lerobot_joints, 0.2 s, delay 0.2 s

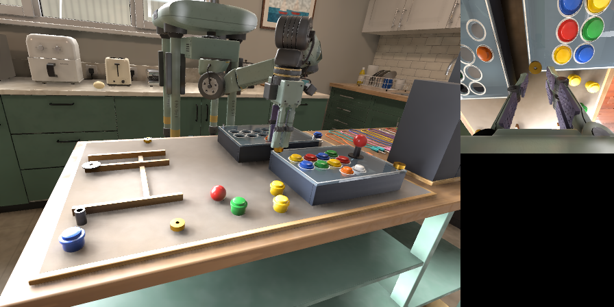R joints -52 108 79 97 69 98 -134, 719 2 109, -1 -1 -100, 100 -8 -1, 33. Torso joints 606. Base. Camera 1235 -357 305, -85 38 -38, 38 92 8
{"j1.pos": -52.2, "j2.pos": 108.4, "j3.pos": 79.2, "j4.pos": 97.4, "j5.pos": 69.3, "j6.pos": 98.1, "j7.pos": -133.9, "grip.pos": 28, "t1.pos": 606.1, "forward.pos": 0.0, "left.pos": 0.0, "turn_left.pos": 0.0}

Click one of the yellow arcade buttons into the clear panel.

{"j1.pos": -37.0, "j2.pos": 106.0, "j3.pos": 86.2, "j4.pos": 78.2, "j5.pos": 74.7, "j6.pos": 96.7, "j7.pos": -128.3, "grip.pos": 28, "t1.pos": 605.8, "forward.pos": -0.2, "left.pos": 0.0, "turn_left.pos": 0.0}
